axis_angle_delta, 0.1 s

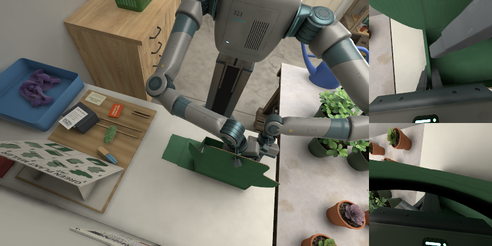R 571 201 114, -1 54 -84, 6 -84 -54, 0. L 541 224 28, 42 1 -91, 2 -100 0, 8. Base. Camera 929 -10 875, -51 -14 -85, -35 94 5

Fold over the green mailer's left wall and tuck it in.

right position: 0.3 1.5 -2.1; rotation: 0.42 0.40 -0.82 3.5; gripper: 0.0
left position: 0.0 0.1 -0.6; rotation: 0.96 0.29 0.05 0.3; gripper: 0.0
base: 0.0 0.0 0.0
